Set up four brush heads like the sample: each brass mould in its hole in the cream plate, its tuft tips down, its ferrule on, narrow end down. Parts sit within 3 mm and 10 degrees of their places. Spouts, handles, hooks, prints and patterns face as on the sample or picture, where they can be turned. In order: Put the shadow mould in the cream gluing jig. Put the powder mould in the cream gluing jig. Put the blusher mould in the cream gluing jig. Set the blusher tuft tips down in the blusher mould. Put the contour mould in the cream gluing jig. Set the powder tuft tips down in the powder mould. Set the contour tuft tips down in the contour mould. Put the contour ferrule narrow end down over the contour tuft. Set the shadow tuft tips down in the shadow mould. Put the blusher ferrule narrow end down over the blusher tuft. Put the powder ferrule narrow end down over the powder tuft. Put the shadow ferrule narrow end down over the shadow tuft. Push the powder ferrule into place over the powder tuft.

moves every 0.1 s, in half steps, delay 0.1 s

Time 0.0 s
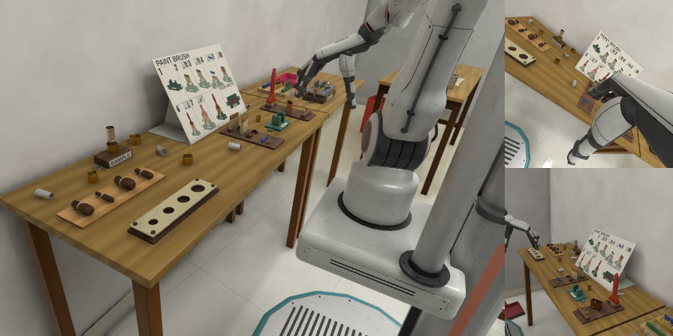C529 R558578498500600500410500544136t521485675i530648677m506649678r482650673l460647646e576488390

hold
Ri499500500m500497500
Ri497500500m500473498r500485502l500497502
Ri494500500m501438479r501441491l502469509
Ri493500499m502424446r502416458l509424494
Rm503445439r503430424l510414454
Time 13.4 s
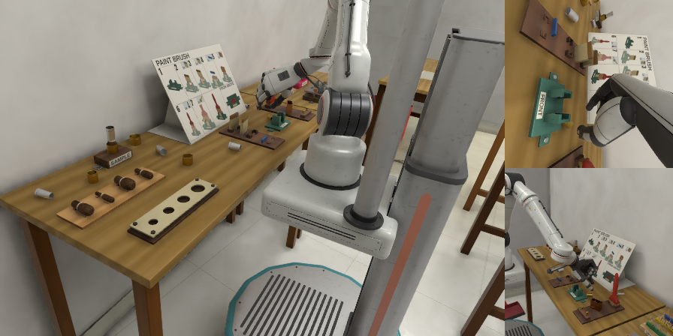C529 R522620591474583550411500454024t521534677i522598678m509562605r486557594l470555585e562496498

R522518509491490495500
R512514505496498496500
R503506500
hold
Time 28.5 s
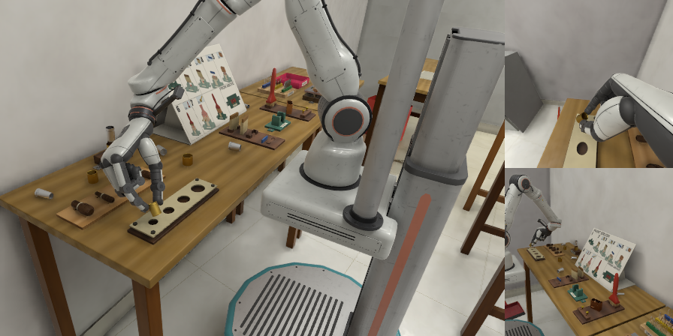C529 R450616407541584465441494419005t521547676i522585678m509562596r486559586l470557578e514498456

R508484497517486529500
R507492495517486529500
R508504494518486527500
R510508495518486527500
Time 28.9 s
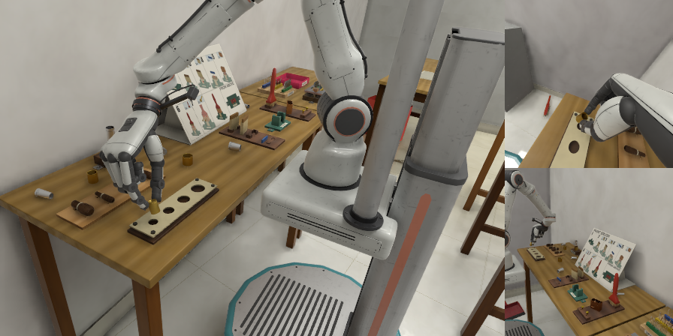C529 R450615407524595480452494413005t521547676i522585678m509562596r486559586l470557578e524492453

R508508497517486529500
R507508498516486528500
R507508498514488523500
R506510497509492517500
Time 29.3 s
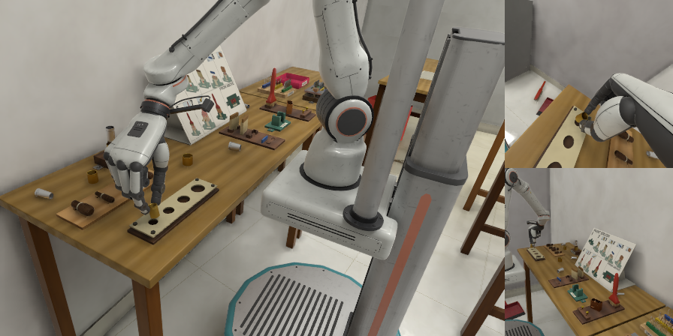C529 R450618407505600494462496407005t521547676i522585678m509562596r486559586l470557578e532489451

R504510498505496510500
R504508501502498504500
hold
R501498501500500500500
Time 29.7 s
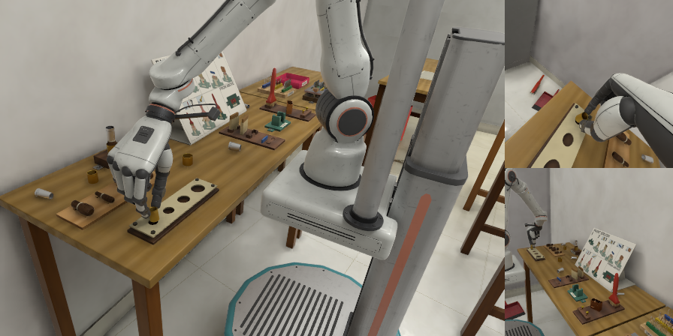C529 R451620406498600498465497406005t521547676i522585678m509562596r486559586l470557578e534488450

hold
hold
R503500500502500507500
R503502500504500514500
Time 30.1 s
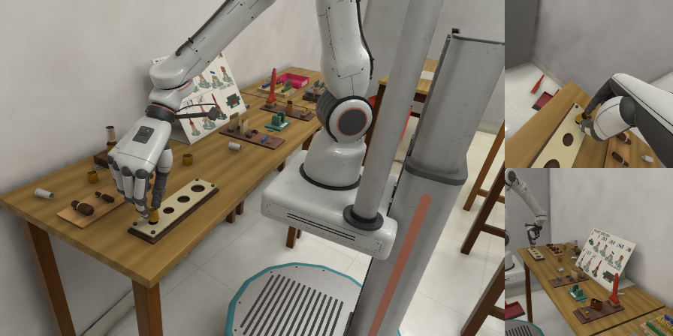C529 R450620406498600498465497406005t521547676i522585678m509562596r486559586l470557578e534488450

R506502500504500517500
R504502501502500515500
R503506503
R501510501500500503500
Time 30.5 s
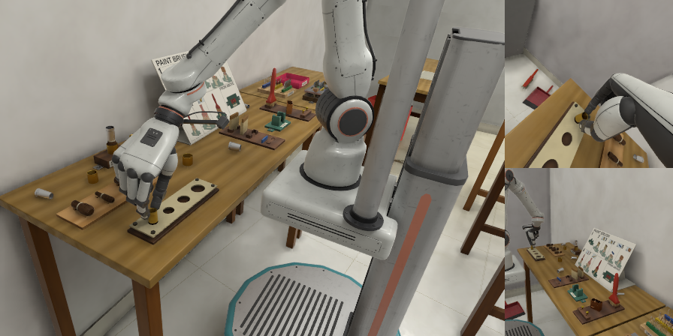C529 R450621406487599500466496406005t521547676i522585678m509562596r486559586l470557578e539487450

R501512501
R501510501
R501508501
R501506501
